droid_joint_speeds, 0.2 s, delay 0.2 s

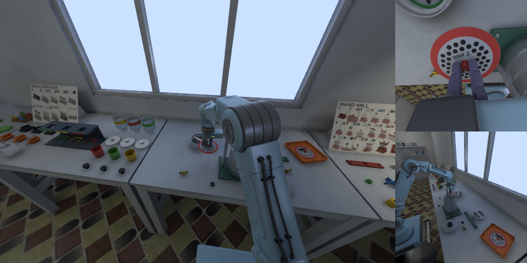R joints -29 32 -10 88 -13 72 -10, 564 210 116, -1 1 -100, 13 -99 -1, 12. Torso joints 379. Camera 26 195 601, 79 10 -60, 12 -99 0

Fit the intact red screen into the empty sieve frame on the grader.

[0.33, -0.09, 0.07, -0.38, -0.29, 0.59, -0.86, 1.00, 0.000]
